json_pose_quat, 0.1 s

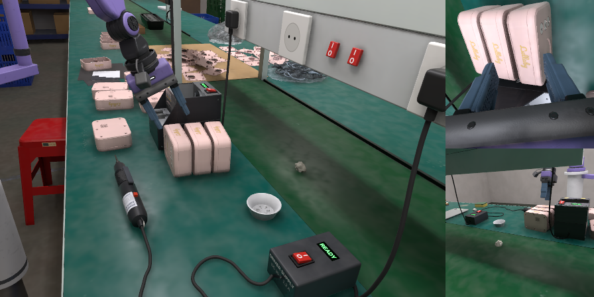R 382 257 142, 30 28 -91, -67 -62 -41, 60. Camera 755 -351 441, -32 82 -47, 92 39 4
{"arm": {"position": [0.382, 0.257, 0.142], "rotation": [0.194, -0.896, 0.390, -0.084], "gripper": 0.060}}

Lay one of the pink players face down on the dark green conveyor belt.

{"arm": {"position": [0.381, 0.260, 0.133]}}
